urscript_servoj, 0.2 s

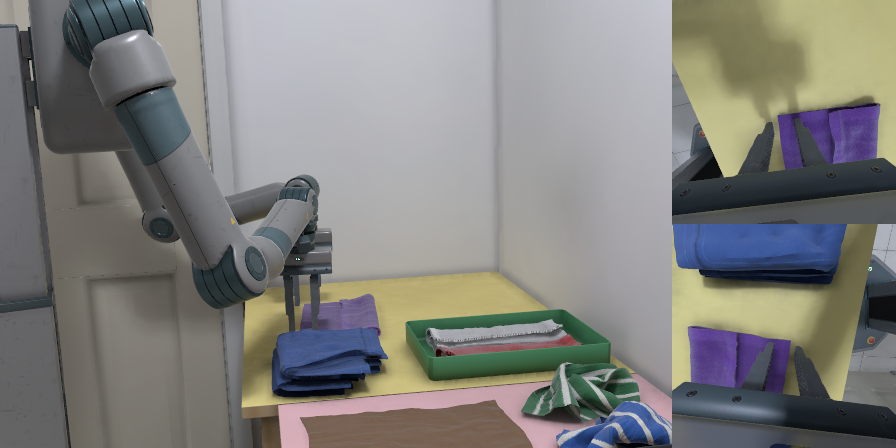R joints 18 11 -52 104 21 -106 -15, 419 -30 783, 0 0 -100, -94 33 0, 36. L joints 15 17 -30 100 22 -105 -77, 493 178 782, 0 1 -100, 94 -33 -1, 36. Torso joints 866. Base. Camera -20 -1510 1267, 33 93 -17, 94 -34 -5
servoj([0.3094, 0.1931, -0.9035, 1.8116, 0.3742, -1.8439, -0.2644]) # right
rq_move(184) # right
servoj([0.2584, 0.2889, -0.5216, 1.7540, 0.3830, -1.8289, -1.3415]) # left
rq_move(184) # left
set_torso([0.866])
set_base([0.000, 0.000, 0.0000])

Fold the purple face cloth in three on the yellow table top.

servoj([0.3095, 0.1942, -0.9036, 1.8102, 0.3734, -1.8415, -0.2651]) # right
servoj([0.2573, 0.2892, -0.5210, 1.7541, 0.3825, -1.8270, -1.3423]) # left
set_base([0.000, 0.000, 0.0002])
